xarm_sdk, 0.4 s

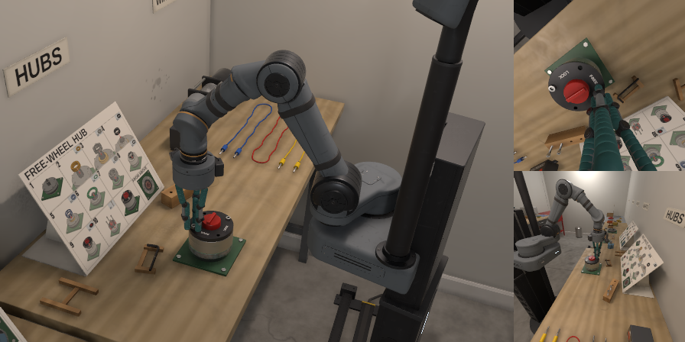R 432 240 108, 0 0 -100, -32 95 0, 17. Base. Camera -206 1168 1013, 38 -75 -55, -87 -49 7
arm.set_servo_cartesian([432.4, 240.4, 108.2, -179.8, -0.1, -161.2])
arm.set_gripper_position(112)
base.move(0.0, 0.0, 0.0)

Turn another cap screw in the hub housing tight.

arm.set_servo_cartesian([431.7, 240.8, 123.6, -179.9, -0.1, -147.1])
base.move(0.0, 0.1, 0.0)
